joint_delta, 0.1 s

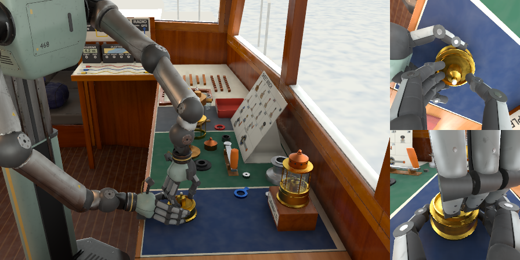R joints 40 22 -115 64 46 -6 151, 573 -4 32, 75 61 -26, 65 -75 10, 88, tips 0 -54 145, 23 74 147, 0 51 147, -23 49 147. L joints 64 -4 -81 37 -74 -23 4, 584 2 67, 0 0 -100, 52 85 0, 40, tips 0 30 145, 23 -28 146, 0 -28 147, -23 -28 146. Torso joints 913. Base. Camera 1066 -861 810, -40 80 -45, 89 45 0

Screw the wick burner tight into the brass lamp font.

R500500501497499501503485t500521499i500499500m500489501r500489500 L479503569492490440743501t500500500i500500500m500500500r500500500 B500500500
